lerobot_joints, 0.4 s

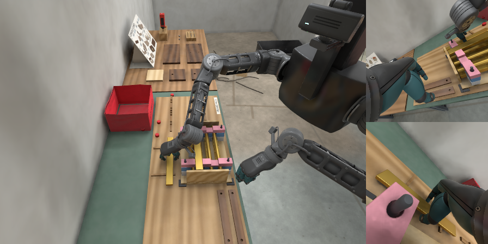R joints 95 25 -118 75 61 -72 88, 672 -215 810, -9 -16 -98, 87 -50 0, 24, tips 15 20 124, 15 74 126, 6 43 74, -10 40 66. L joints 84 49 -78 120 60 -78 57, 515 116 967, 0 0 -100, -97 26 0, 26, tips 15 -18 124, 15 -76 125, 6 -43 74, -10 -40 66. Torso joints 252. Base. Camera 937 372 1698, -36 -61 -70, -86 52 -1
{"right_j1.pos": 95.1, "right_j2.pos": 25.0, "right_j3.pos": -117.7, "right_j4.pos": 75.0, "right_j5.pos": 61.2, "right_j6.pos": -71.7, "right_j7.pos": 87.6, "right_grip.pos": 25, "right_thumb_x.pos": 15.0, "right_thumb_y.pos": 19.7, "right_thumb_z.pos": 124.4, "right_index_x.pos": 15.1, "right_index_y.pos": 74.1, "right_index_z.pos": 125.9, "right_middle_x.pos": 6.0, "right_middle_y.pos": 43.5, "right_middle_z.pos": 74.1, "right_ring_x.pos": -9.8, "right_ring_y.pos": 40.4, "right_ring_z.pos": 66.2, "left_j1.pos": 84.1, "left_j2.pos": 49.2, "left_j3.pos": -77.6, "left_j4.pos": 120.4, "left_j5.pos": 59.9, "left_j6.pos": -77.9, "left_j7.pos": 56.7, "left_grip.pos": 27, "left_thumb_x.pos": 14.9, "left_thumb_y.pos": -18.3, "left_thumb_z.pos": 124.5, "left_index_x.pos": 14.6, "left_index_y.pos": -75.7, "left_index_z.pos": 125.5, "left_middle_x.pos": 6.1, "left_middle_y.pos": -43.3, "left_middle_z.pos": 73.9, "left_ring_x.pos": -9.8, "left_ring_y.pos": -40.1, "left_ring_z.pos": 66.0, "t1.pos": 251.8, "forward.pos": 0.0, "left.pos": 0.0, "turn_left.pos": 0.0}

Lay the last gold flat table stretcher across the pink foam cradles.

{"right_j1.pos": 95.1, "right_j2.pos": 25.0, "right_j3.pos": -117.8, "right_j4.pos": 75.0, "right_j5.pos": 61.2, "right_j6.pos": -71.7, "right_j7.pos": 87.7, "right_grip.pos": 1, "right_thumb_x.pos": 15.5, "right_thumb_y.pos": 32.9, "right_thumb_z.pos": 122.2, "right_index_x.pos": 16.5, "right_index_y.pos": 58.0, "right_index_z.pos": 122.9, "right_middle_x.pos": 6.0, "right_middle_y.pos": 43.5, "right_middle_z.pos": 71.6, "right_ring_x.pos": -9.8, "right_ring_y.pos": 40.4, "right_ring_z.pos": 63.7, "left_j1.pos": 84.1, "left_j2.pos": 49.2, "left_j3.pos": -77.6, "left_j4.pos": 120.4, "left_j5.pos": 59.8, "left_j6.pos": -77.8, "left_j7.pos": 56.8, "left_grip.pos": 27, "left_thumb_x.pos": 14.2, "left_thumb_y.pos": -18.4, "left_thumb_z.pos": 124.4, "left_index_x.pos": 14.5, "left_index_y.pos": -75.6, "left_index_z.pos": 125.5, "left_middle_x.pos": 5.7, "left_middle_y.pos": -43.3, "left_middle_z.pos": 73.5, "left_ring_x.pos": -9.8, "left_ring_y.pos": -40.1, "left_ring_z.pos": 65.4, "t1.pos": 251.8, "forward.pos": 0.1, "left.pos": -0.1, "turn_left.pos": 0.0}
